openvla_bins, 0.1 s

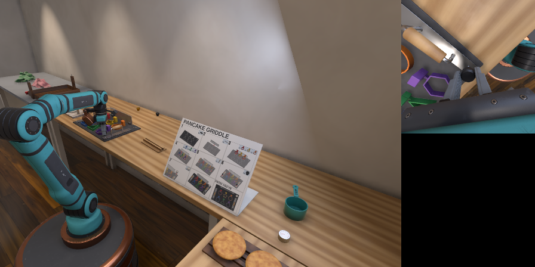R -600 -9 1466, -3 90 43, 24 43 -87, 28. Base. Camera 695, 3 -90 -43

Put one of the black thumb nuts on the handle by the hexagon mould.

128 130 129 128 128 128 1 128 128 128
